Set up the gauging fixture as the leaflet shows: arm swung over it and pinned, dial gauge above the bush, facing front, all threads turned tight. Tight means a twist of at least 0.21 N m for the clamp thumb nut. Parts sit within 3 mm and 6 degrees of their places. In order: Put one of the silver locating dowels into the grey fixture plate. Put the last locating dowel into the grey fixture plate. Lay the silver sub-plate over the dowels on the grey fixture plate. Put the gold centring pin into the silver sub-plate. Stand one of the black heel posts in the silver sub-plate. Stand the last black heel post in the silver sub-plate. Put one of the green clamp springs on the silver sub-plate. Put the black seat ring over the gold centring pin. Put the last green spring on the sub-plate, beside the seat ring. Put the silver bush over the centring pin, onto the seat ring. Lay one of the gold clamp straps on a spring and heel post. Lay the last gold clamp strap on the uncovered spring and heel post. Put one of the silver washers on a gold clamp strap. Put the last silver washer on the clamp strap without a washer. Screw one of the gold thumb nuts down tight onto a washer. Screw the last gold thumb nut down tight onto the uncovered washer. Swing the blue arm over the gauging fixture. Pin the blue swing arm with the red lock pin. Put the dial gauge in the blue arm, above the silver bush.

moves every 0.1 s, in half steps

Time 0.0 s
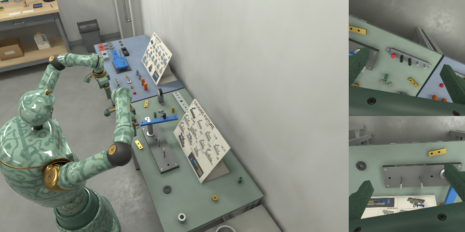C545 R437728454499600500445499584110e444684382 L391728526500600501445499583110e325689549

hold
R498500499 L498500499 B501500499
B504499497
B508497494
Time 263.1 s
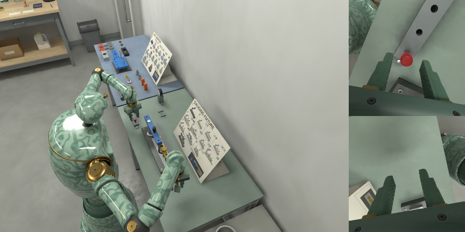C545 R498762389500600500403500474038e460731331 L425798538500600500577500564043e368735581

L498522499
L498520499
L500512500
hold
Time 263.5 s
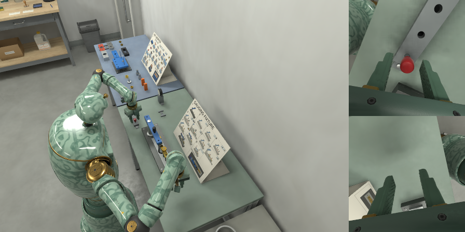C545 R498762389500600501403500474038e460731331 L425802538500600500577500564043e368737581

hold
L500498500501500498460
L500498500500500500460
L498500499500500500469
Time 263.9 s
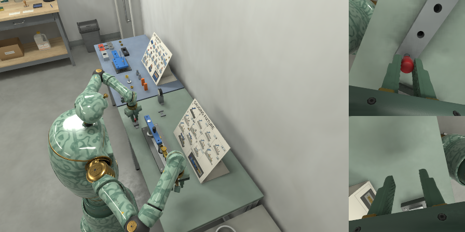C545 R498762389500600501403500474038e460731331 L425802538500600500577500564019e368736581

hold
hold
hold
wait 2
L500470500
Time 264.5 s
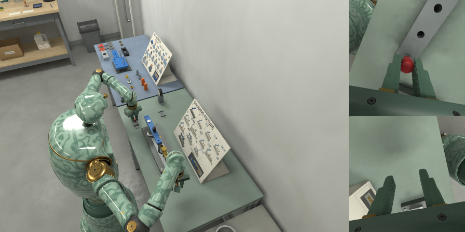C545 R498762389500600500403500474038e460731331 L425802538500600500577500564018e368737581

L499438502
L498416499
L501408498
L510404493
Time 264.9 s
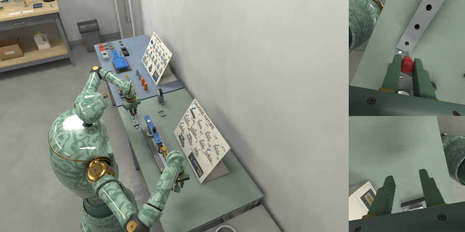C545 R497762389500600501403500474038e460731331 L425784538501600500577499564018e367731581

L522408486
L538420473
L556434463
L568448454e582444473
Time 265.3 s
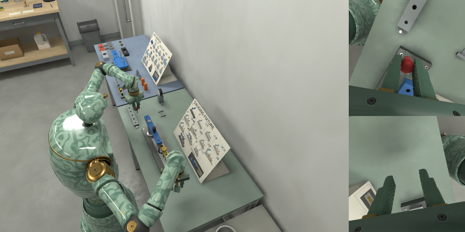C545 R497762389500600500403500474038e460731331 L435768532500600500577500564018e377721579

L573462449e584454467
L573478449
L568494454
L542500470
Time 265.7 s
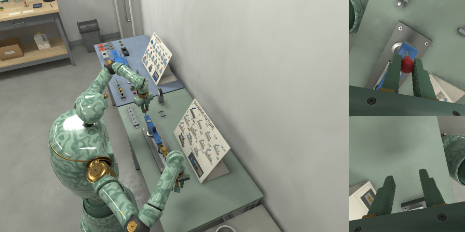C545 R498762389500600500403500474038e460731331 L449764522499600501577500564018e395713571

hold
L500500500
hold
hold
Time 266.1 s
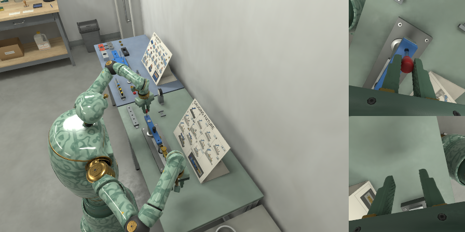C545 R498762389500600500403500474038e460731331 L450764522500600500577499564018e397713570

L500504500
L498508499
L498510499503500499500
L500510500
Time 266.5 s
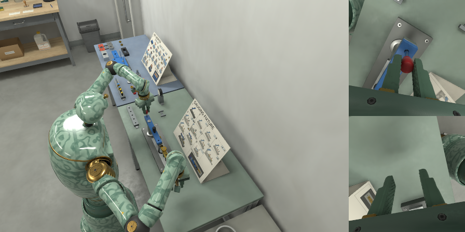C545 R498762389500600500403500474038e460731331 L450766522501600501577499564018e397714570

L500508500
L498508499
L498506499
L500508500
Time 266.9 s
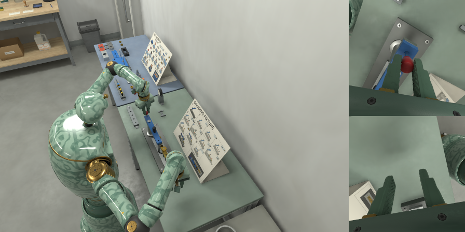C545 R498762389500600501403500474038e460731331 L450768522501600501577499564018e398715570

L500508500
L500510500
L500512500
L500512500501500498500
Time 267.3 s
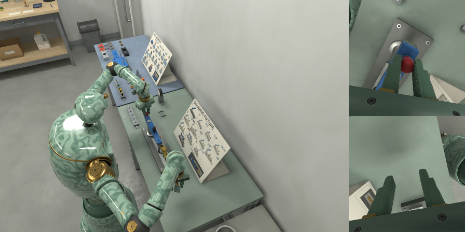C545 R498762389500600501403500474038e460731331 L450770522501600502577498564018e398716571

L500508500
L500506500
L500508500
L500508500
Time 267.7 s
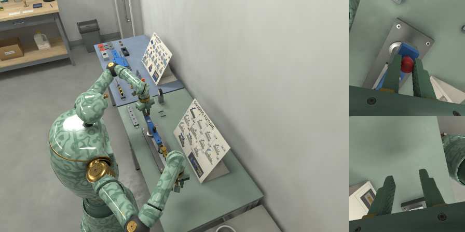C545 R498762389500600501403500474038e460731331 L450772522501600502577498564018e398717571

L500508500
L500508500
L500510500
hold
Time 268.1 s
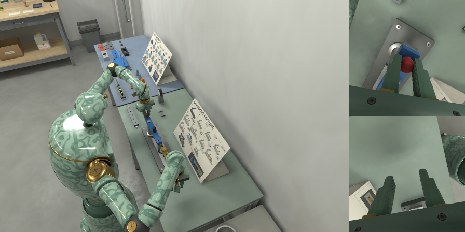C545 R497762389500600501403500474038e460731331 L450774522501600502577498564018e398718571

L500504500500500500510
hold
hold
hold
